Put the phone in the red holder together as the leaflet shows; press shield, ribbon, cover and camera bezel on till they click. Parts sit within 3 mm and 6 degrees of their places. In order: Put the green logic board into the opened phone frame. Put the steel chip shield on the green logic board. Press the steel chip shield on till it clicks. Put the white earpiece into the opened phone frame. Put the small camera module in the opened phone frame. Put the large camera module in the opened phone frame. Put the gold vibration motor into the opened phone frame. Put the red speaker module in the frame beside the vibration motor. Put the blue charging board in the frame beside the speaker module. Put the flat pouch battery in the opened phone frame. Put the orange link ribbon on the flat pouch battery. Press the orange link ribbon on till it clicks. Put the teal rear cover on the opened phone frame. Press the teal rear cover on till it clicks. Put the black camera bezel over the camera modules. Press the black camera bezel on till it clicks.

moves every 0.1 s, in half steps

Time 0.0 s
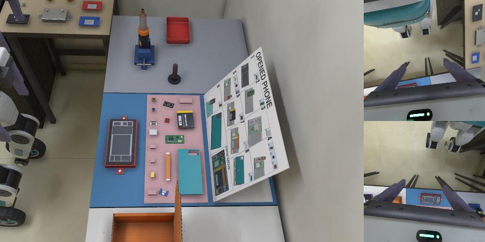C558 R407677359500600500504500600128e367621297 L385680433500600500504500600128e392626507

hold
B504500502
B514500507
B527500514
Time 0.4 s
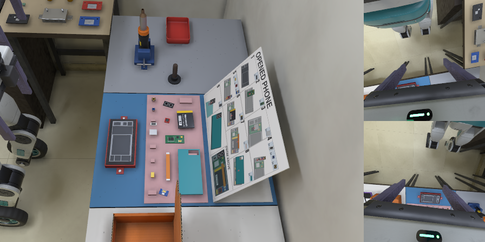C558 R411677361501600500503500600128e370621297 L388680434500600500502500600128e394626507

B540501521
B550501526
B557502529
B560502531
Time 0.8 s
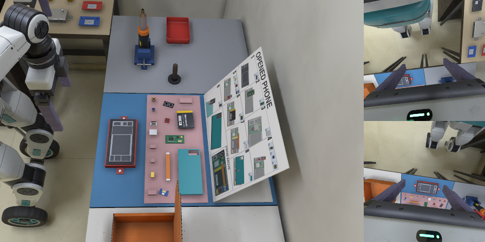C558 R438677369500600500495500600128e400621302 L409680440500600500494500600128e407626513

R502500502 B561502532
L500500502 B558501531
B552501527
B543501522
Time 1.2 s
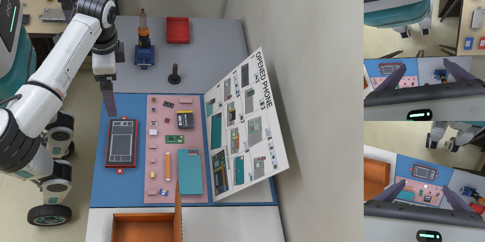C558 R467678381500600500486500599128e436621311 L432680449500600500485500599128e423626522

B531501517
R496498497 B518500510
L496498497
hold
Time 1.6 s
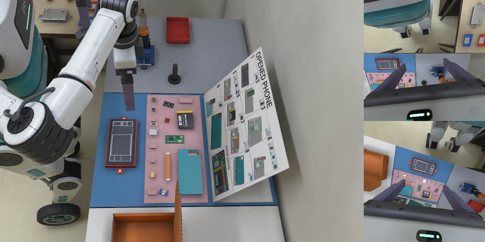C558 R474677384500600500483500599128e448621315 L437680452500600500483500598128e429626526

hold
hold
hold
hold
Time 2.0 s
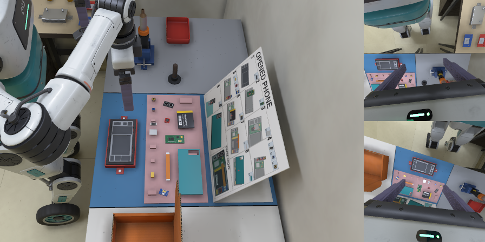C558 R474677384500600500483500599128e448621315 L437680452500600500483500598128e428626525

hold
R528516500500522500460
R559536500500548500460
R575558500500564500460
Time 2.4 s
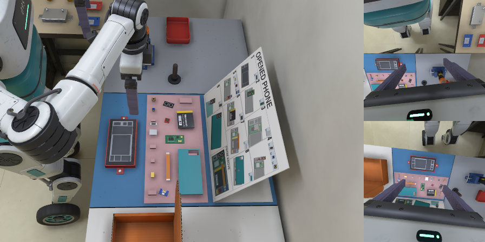C558 R482683384500600500507500600128e450622316 L437680452500600500483500598128e428626525

R579572500500572500500
R575582500500576498460e525524524
R569588499500578498470e523522523
R561594500500578498500
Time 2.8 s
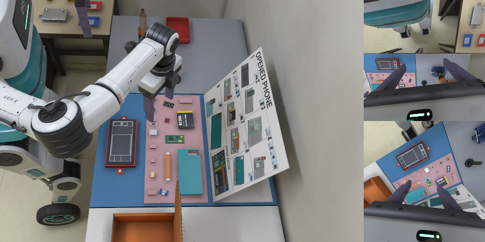C558 R498701384499600500561501579088e455628322 L437680452500600500483500598128e428626525

R554598501500576498500
R546602500500576498500
R538604499500578498500
R530608500501578496500
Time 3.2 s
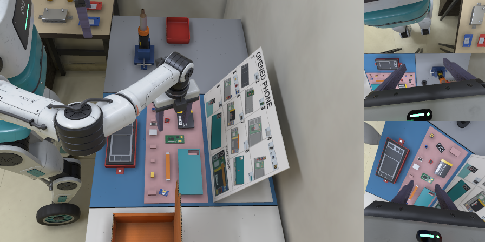C558 R508724384499600500595501532073e461637327 L437680452500600500483500598128e428626525

R524606501501572496500e517542524
R514590502500546498500e513536522
R506568501500518498500e508532513
R502538500e503514506
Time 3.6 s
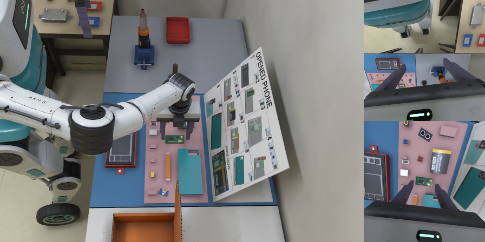C558 R510740384500600499600500504073e464645332 L437680452500600500483500598128e428626525

Re500504500
hold
hold
hold
hold
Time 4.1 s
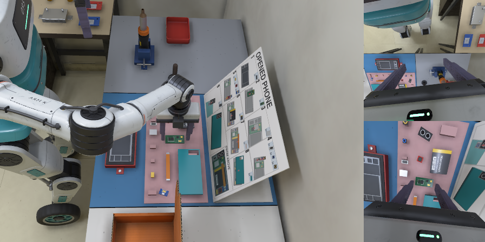C558 R510742384500600500600500504073e464646332 L437680452500600500483500598128e428626525

R500512500
R498524500
R498524500
R500516500500502500500
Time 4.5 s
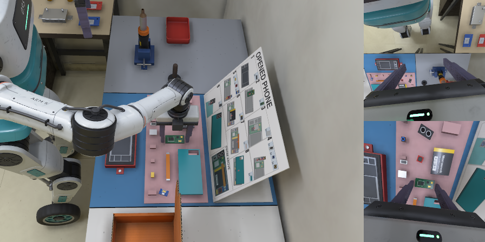C558 R510746384500600500600500504073e464648333 L437680452500600500483500598128e428626525

R500508500
hold
hold
R500500498500500500486
hold
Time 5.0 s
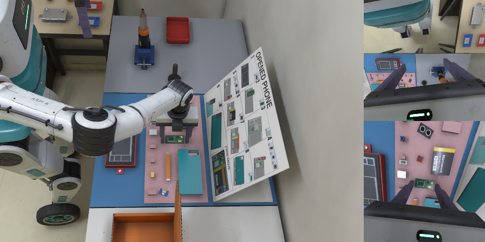C558 R510747384500600500600500503073e464648333 L437680452500600500483500598128e428626525

hold
hold
hold
hold
R500496500
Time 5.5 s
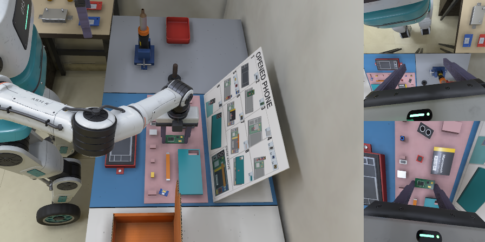C558 R510747384500600500600500503065e464648333 L437680452500600500483500598128e428626525

R500480500
R496462501
R467458504
R434464507
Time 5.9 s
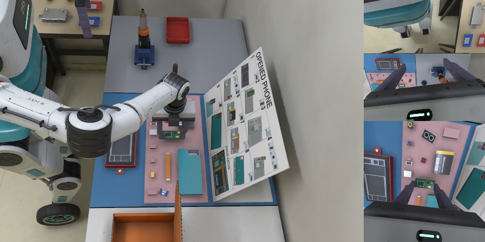C558 R505739384501600500600499503065e463644330 L437680452500600500483500598128e428626525

R404476509
R384486511e479474463
R375494512e482476471
R377500512
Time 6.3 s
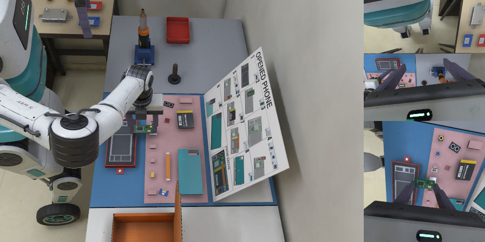C558 R480736387501600500600499503065e458639322 L437680452500600500483500598128e428626525

R392510510
R414516509
R451520506
R484518502
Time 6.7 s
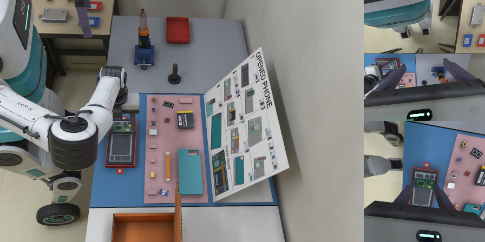C558 R465740389500600500600500503065e458640321 L437680452500600500483500598128e428626525

R498512500
hold
R500500500
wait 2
R500500498
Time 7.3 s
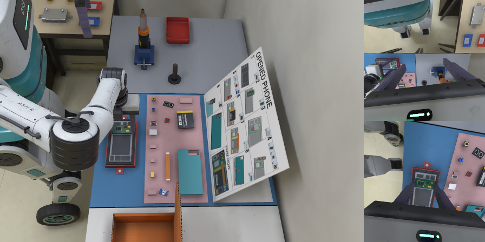C558 R465741389500600500600500503065e458641321 L437680452500600500483500598128e428626525

hold
R500502498
R500504498
R500506500
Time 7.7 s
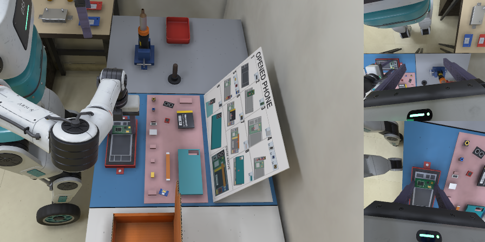C558 R465741388500600500600500503065e458641321 L437680452500600500483500598128e428626525

R500504500
R500502500
hold
hold
R500500500500500500510
R500500500500500500505
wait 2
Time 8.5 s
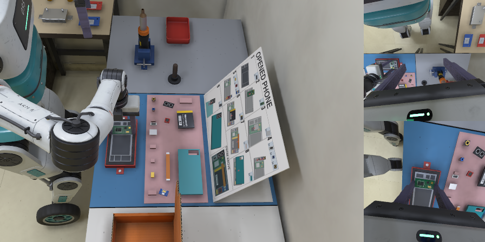C558 R465742388500600500600500503065e458641321 L437680452500600500483500598128e428626525

hold
hold
R500498500
R500488500
R506478501
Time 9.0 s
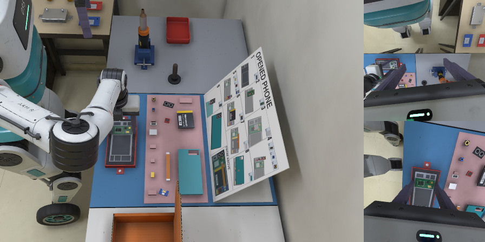C558 R465740388500600500600500503070e458641321 L437680452500600500483500598128e428626525

R532476502
R566480503e503490506
R594494504e512498520
R604510506e518510531
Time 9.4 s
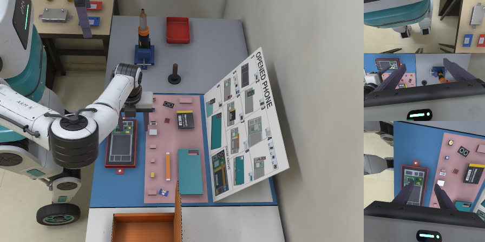C558 R475736388500600500600500503070e459639323 L437680452500600500483500598128e428626525

R584524503e516516528
R554530501e512518520
R526520501e507512511
R508506501e502504502
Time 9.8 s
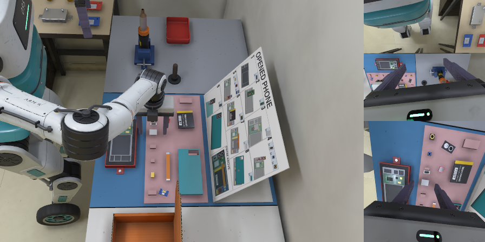C558 R491742389499600500600501503070e462643328 L437680452500600500483500598128e428626525

Re500498500
hold
R500500500500500500463
R500508500
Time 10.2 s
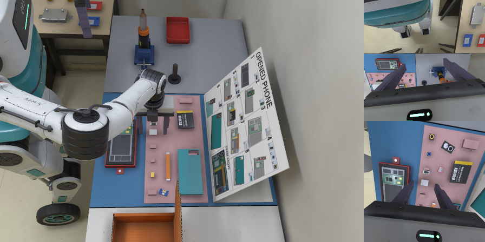C558 R491742389500600500600500503070e462642328 L437680452500600500483500598128e428626525

R500514500
R500514500
R500510500
R500506500
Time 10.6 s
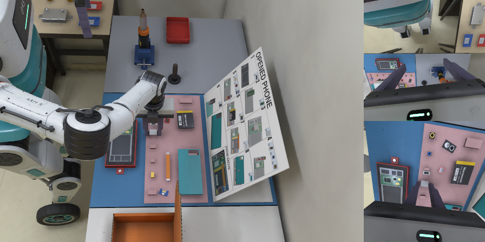C558 R491744389500600500600500503033e462644328 L437680452500600500483500598128e428626525

hold
hold
hold
R500500500502500500486
hold
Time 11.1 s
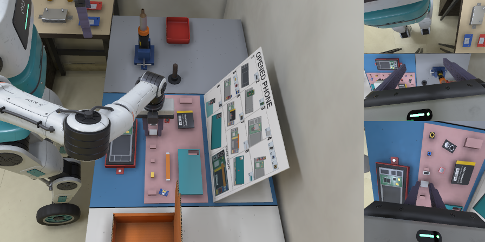C558 R491745389500600500600500503033e462644328 L437680452500600500483500598128e428626525

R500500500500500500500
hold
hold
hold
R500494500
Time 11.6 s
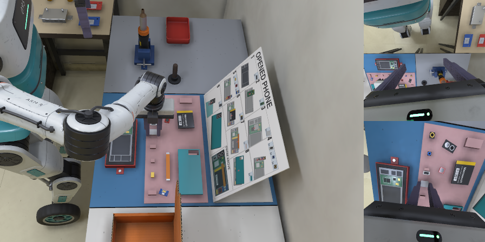C558 R491745389500600500600500503025e462644328 L437680452500600500483500598128e428626525

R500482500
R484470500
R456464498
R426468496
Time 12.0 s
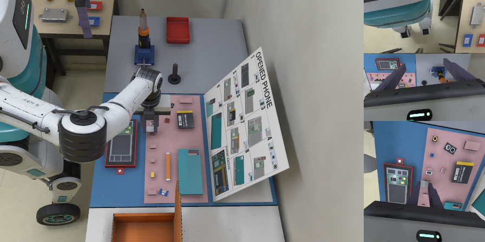C558 R487739389500600500600500503026e460641325 L437680452500600500483500598128e428626525

R398480496500500500504
R394498496e487488480
R408512496
R436518498
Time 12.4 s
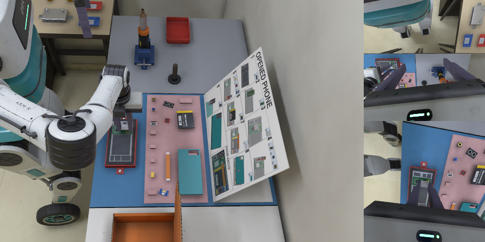C558 R465738388501600500600499503025e457639320 L437680452500600500483500598128e428626525

R472516498
R494512499
hold
hold
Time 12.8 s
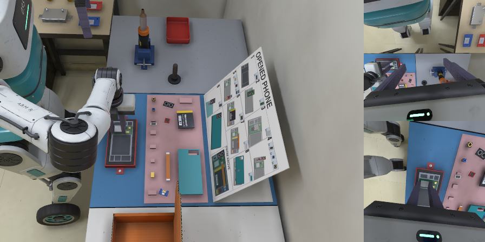C558 R462740388500600500600500503025e458640320 L437680452500600500483500598128e428626525

hold
R500500500
R500502500
R500504500
hold
R500502500
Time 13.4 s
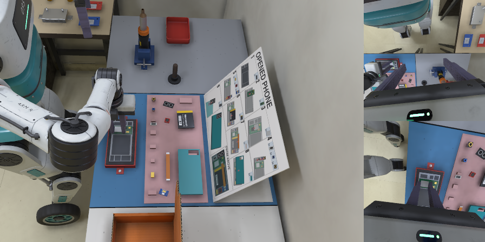C558 R462741388500600500600500503025e458640321 L437680452500600500483500598128e428626525

R500502500
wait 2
R500500500500500500510
R500500500500500500504
hold
